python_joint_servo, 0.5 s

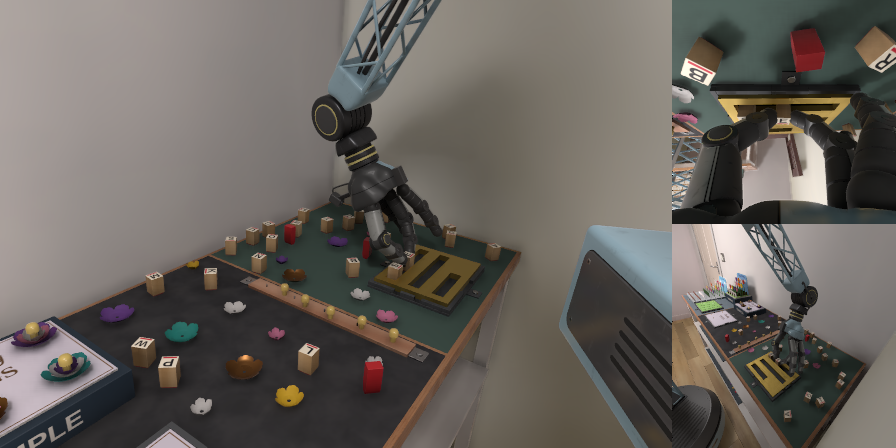R joints -32 60 3 81 -24 66 77, 663 295 45, -15 -50 -86, 89 -44 10, 13, tips 0 -20 175, 30 95 176, 0 17 177, -30 95 176. Torso joints 586. Base. Camera -102 374 394, 93 6 -37, 9 -99 6
arm.servo_j([-0.554, 1.053, 0.059, 1.418, -0.423, 1.150, 1.347])
arm.gripper.move(0.013)
arm.move_thumb(0.000, -0.020, 0.175)
arm.move_index(0.030, 0.095, 0.176)
arm.move_middle(0.000, 0.017, 0.177)
arm.move_ring(-0.030, 0.095, 0.176)
torso.move(0.586)
base.move(0.000, 0.000, 0.000)

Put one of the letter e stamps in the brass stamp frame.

arm.servo_j([-0.558, 1.064, 0.056, 1.406, -0.424, 1.161, 1.347])
arm.gripper.move(0.000)
arm.move_thumb(0.000, -0.011, 0.172)
arm.move_index(0.030, 0.094, 0.176)
arm.move_middle(0.000, 0.004, 0.172)
arm.move_ring(-0.030, 0.096, 0.176)
